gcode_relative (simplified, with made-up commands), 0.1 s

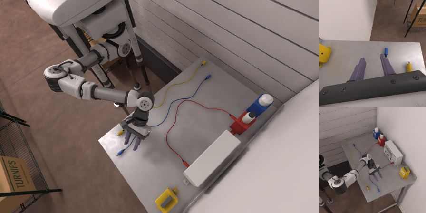R 677 -298 95, 18 -72 -67, -97 -25 1, 40. Base. Camera 920 -255 803, -37 23 -90, 69 72 -10

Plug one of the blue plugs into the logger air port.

G91 G1 X-8.8 Y-7.1 Z-4.9 A-0.5 B0.0 C-3.8 S39.6
